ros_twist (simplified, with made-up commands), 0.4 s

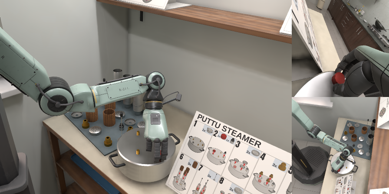R -12 -544 119, -1 0 -100, -94 34 1, 25, tips 17 34 148, 31 78 150, 8 77 149, -14 51 67. Base. Camera -641 -213 752, 80 -35 -49, -38 -92 3

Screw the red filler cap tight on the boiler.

twist: {linear: {x: 0.002, y: -0.002, z: -0.002}, angular: {x: 0.00, y: -0.02, z: 0.02}}
gripper: {position: 0.012}
thumb: {thumb_x: -0.017, thumb_y: -0.049, thumb_z: 0.015}
index: {index_x: 0.005, index_y: 0.029, index_z: 0.008}
middle: {middle_x: 0.001, middle_y: 0.016, middle_z: 0.007}
ring: {ring_x: 0.000, ring_y: 0.000, ring_z: 0.000}
cmd_vel: {linear: {x: 0.000, y: 0.000}, angular: {z: 0.000}}
